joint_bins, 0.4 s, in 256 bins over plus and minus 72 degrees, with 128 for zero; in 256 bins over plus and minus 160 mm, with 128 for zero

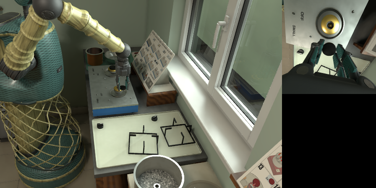R joints 143 14 36 115 -44 -49 121, 629 -29 185, 1 0 -100, 90 44 0, 38. Torso joints 555. Base. Camera 982 -1243 1006, -16 81 -57, 97 23 5

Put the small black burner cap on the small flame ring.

129 120 132 133 129 135 137 73 128 128 128 128
